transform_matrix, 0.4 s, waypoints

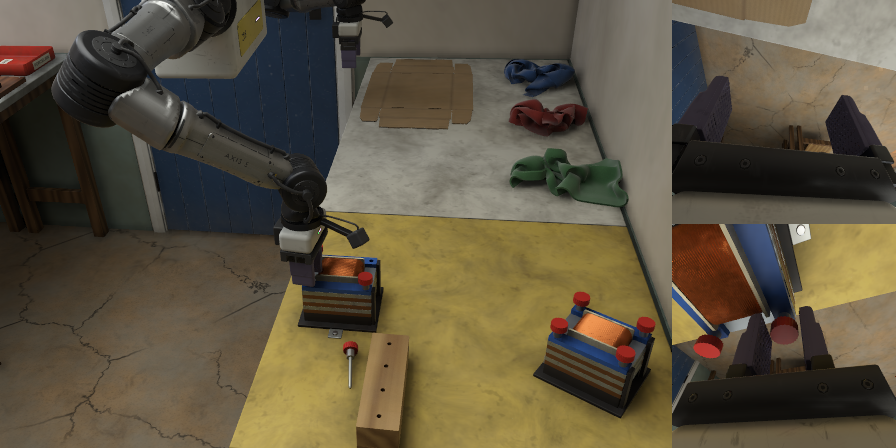R 287 -529 108, 0 0 -100, -14 -99 0, 30. L 263 364 179, 0 0 -100, 0 -100 0, 94. Base. Camera 488 -1437 793, -13 83 -54, 99 13 -4
right matrix: 0.990 -0.142 0.002 0.287 -0.142 -0.990 -0.002 -0.529 0.002 0.001 -1.000 0.108; gripper: 0.030
left matrix: 1.000 0.000 -0.001 0.263 0.000 -1.000 0.000 0.364 -0.001 0.000 -1.000 0.179; gripper: 0.094
base: 0.000 0.000 0.000

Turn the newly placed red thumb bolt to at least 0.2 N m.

right matrix: 0.986 0.168 0.002 0.287 0.168 -0.986 -0.001 -0.529 0.002 0.002 -1.000 0.108; gripper: 0.000
left matrix: 1.000 0.000 -0.001 0.262 0.000 -1.000 0.000 0.364 -0.001 0.000 -1.000 0.179
